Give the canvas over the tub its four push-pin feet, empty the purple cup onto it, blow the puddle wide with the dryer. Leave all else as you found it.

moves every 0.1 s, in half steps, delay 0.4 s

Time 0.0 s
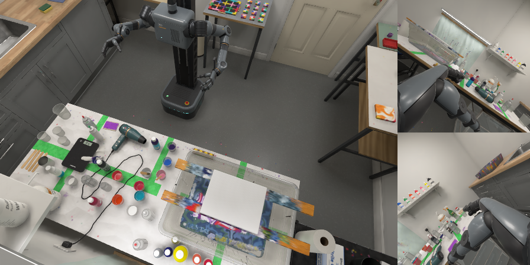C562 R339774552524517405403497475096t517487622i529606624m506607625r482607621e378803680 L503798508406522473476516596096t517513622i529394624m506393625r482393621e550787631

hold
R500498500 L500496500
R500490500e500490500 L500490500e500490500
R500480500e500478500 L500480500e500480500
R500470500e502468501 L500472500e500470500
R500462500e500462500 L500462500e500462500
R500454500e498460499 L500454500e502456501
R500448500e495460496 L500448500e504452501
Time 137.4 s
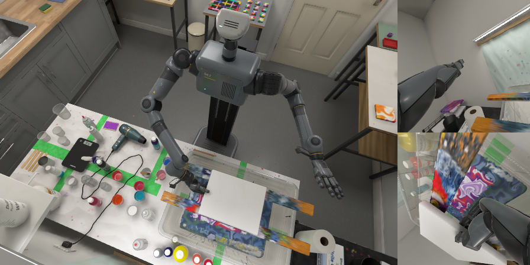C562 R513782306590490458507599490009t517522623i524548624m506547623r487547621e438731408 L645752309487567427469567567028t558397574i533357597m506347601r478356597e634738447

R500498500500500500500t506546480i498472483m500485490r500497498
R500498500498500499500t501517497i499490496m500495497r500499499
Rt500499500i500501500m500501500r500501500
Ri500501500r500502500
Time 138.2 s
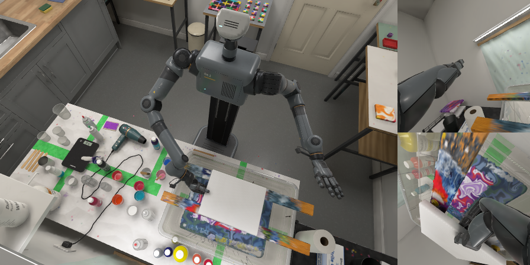C562 R512782306590490458507599490013t517519624i524548624m506548623r487547621e438731408 L645752309487567427469567567028t558397574i533357597m506347601r478356597e634738447

R456488517t500495500i503529496m500519501r498523501
R448476521t500491501i502525498m500521502r498522500e460480525
R448448521500500500500t500487501i502518500m500521501e450462525
R453422524499500504500t500484501i501513502m500520501r498518499e444450530
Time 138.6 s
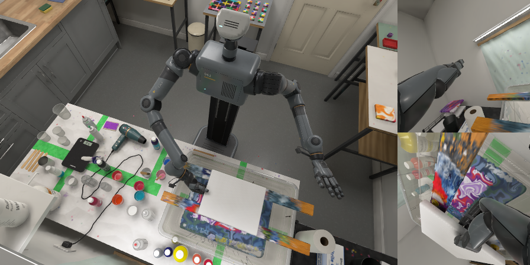C562 R511782306590489458507599490020t517518623i524555626m506554623r487553621e438731409 L646752309487567427468567567028t558397574i533357597m506347601r478356597e634738447

R454422540496502515500t500485500i501512501m500518500r498517500
R454438556493502522500t500492500
R471466541495502516500t500498499
R492490514498500506500t500503500
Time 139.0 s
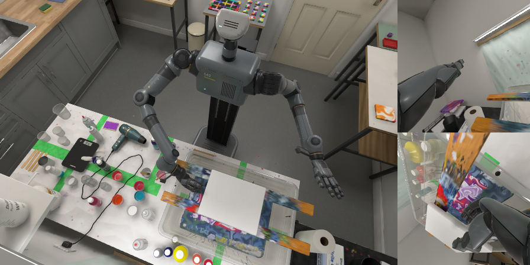C562 R500773310590489457507599490058t517507624i527584624m506580625r485578621e429727415 L645752309487567427469567567028t558397574i533357597m506347601r478356597e634738447

hold
hold
hold
hold
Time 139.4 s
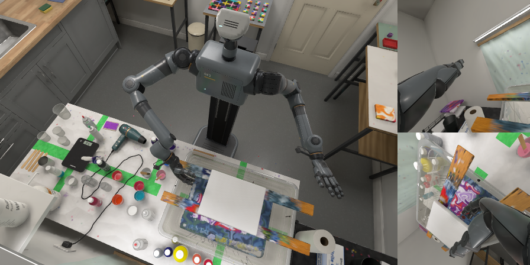C562 R492763319590500456494599487080t517497624i528594624m506594625r483593621e417713424 L645752309487567427469567567028t558397574i533357597m506347601r478356597e634738447

R499498504
hold
hold
hold
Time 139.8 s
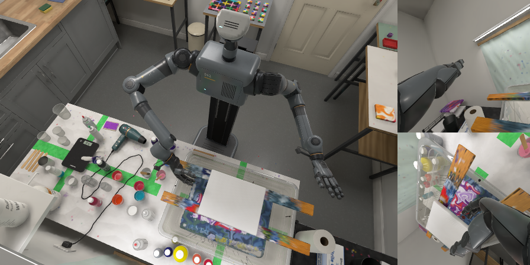C562 R493763319590500456494599487078t517499624i528594624m506594625r483594621e417713423 L646752309487567427469567567028t558397574i533357597m506347601r478356597e634738447

R500498500e502514507
Re508540516
R500498500e516560522
R498498499498500499500e523568523
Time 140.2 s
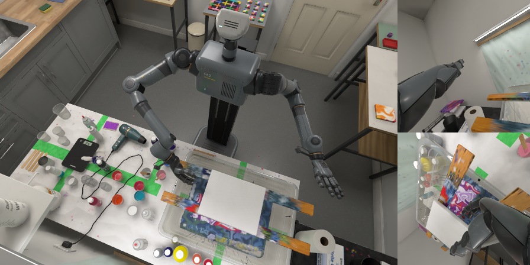C562 R492763319590499456494599486078t517499624i528594624m506594625r483594621e417713424 L645752309487567427469567567028t558397574i533357597m506347601r478356597e634738447

R500498497e527570524
R500498497e534572521
R498498499500502500500e541572519
R498498499e549568518
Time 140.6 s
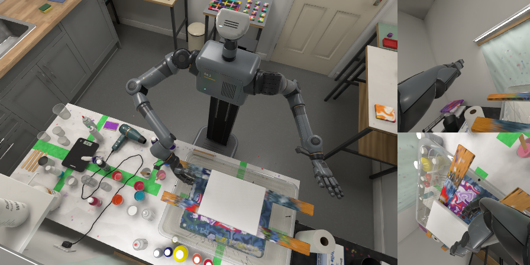C562 R492763319590499457494599486078t517499624i528594624m506594625r483594621e420724428 L645752309487567427469567567028t558397574i533357597m506347601r478356597e634738447

R498498499e555566515
R498498499497502500500e560562511
R498500499e568560507
R500498497e574554502
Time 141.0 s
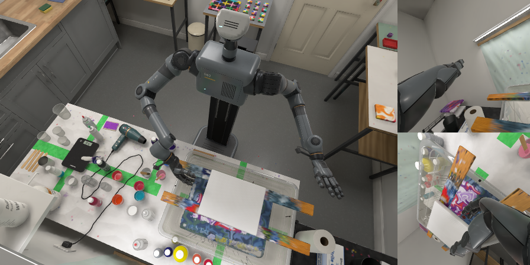C562 R492763319590499457494599487078t517499624i528594624m506594625r483594621e429740432 L645752309487567427469567567028t558397574i533357597m506347601r478356597e634738447

R498498499e578548497
R498498499500502500500e581540494
R498500499e585532492
R498498499e587526486
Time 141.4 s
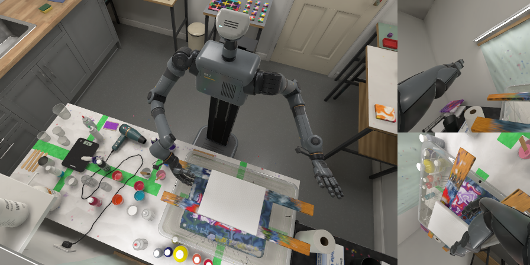C562 R492763319590499456494599486078t517499624i528594624m506594625r483594621e440750433 L645752309487567427469567567028t558397574i533357597m506347601r478356597e634738447

R488498516498502509500e569522503
R464492556492506529500e523520548
R444484591486508545500
R438480606483508551500
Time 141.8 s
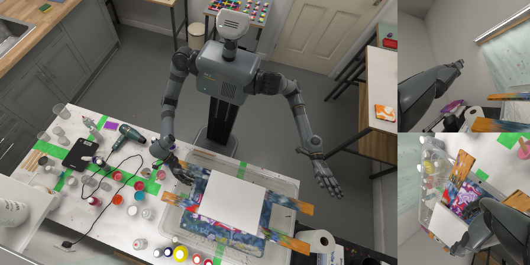C562 R492763319590499456494599486078t517499624i528594624m506594625r483594621e457759433 L645752309487567427469567567028t558397574i533357597m506347601r478356597e634738447

R440486606483508551500
R446498602482508549500
R453516600482508546500
R459540598481508544500
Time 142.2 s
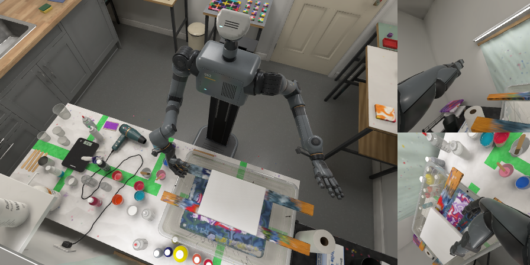C562 R484761333586518452470593480078t517499624i528594624m506594625r483594621e464763442 L646752309487567427469567567028t558397574i533357597m506347601r478356597e634738447

R465558597478508541500
R468568597476508540500
R469572598476508540500
R471574596479508540500
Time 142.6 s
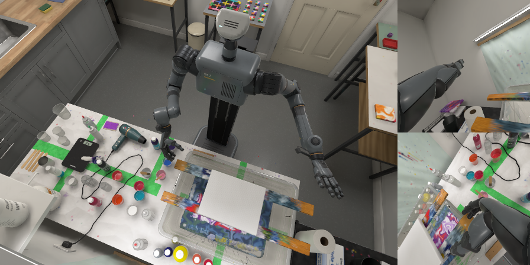C562 R471764355572541443437573473078t517499624i528594624m506594625r483594621e461763468 L645752309487567427469567567028t558397574i533357597m506347601r478356597e634738447

R469576595479510540500
R469578595478510538500
R472582592479508537500
R475588584480508535500
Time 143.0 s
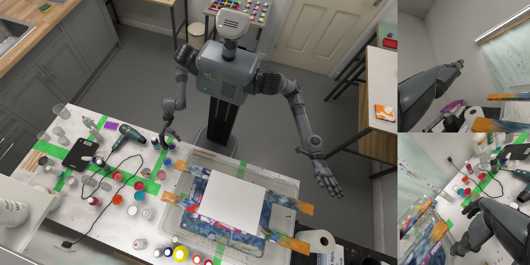C562 R463779376554550432417544467078t517499624i528594624m506594625r483594621e474752502 L645752309487567427469567567028t558397574i533357597m506347601r478356597e634738447

R478598567483506528500
R488610539491504515500
R493598515495502506500
R496554505
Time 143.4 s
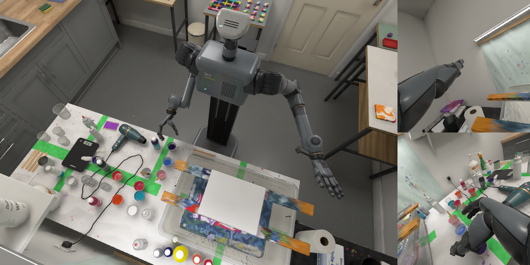C562 R456799399533551420406509467078t517499624i528594624m506594625r483594621e504737514 L646752309487567427468567567028t558397574i533357597m506347601r478356597e634738447

hold
hold
hold
hold
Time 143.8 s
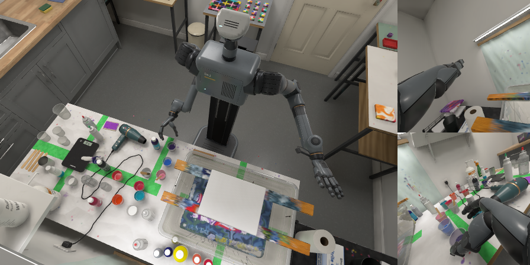C562 R454817405528549417405500469078t517499624i528594624m506594625r483594621e507743507 L645752309487567427469567567028t558397574i533357597m506347601r478356597e634738447

hold
hold
R500500500
R500500500
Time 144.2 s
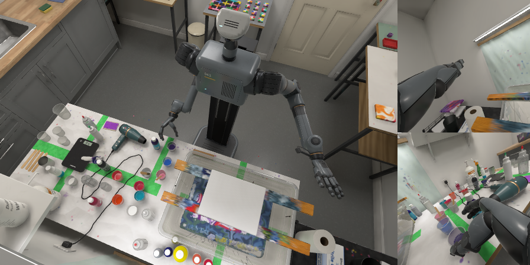C562 R454817405527549417405501469078t517499624i528594624m506594625r483594621e508743507 L646752309487567427468567567028t558397574i533357597m506347601r478356597e634738447

hold
R498500499
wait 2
R506528482500500503500
R511552466
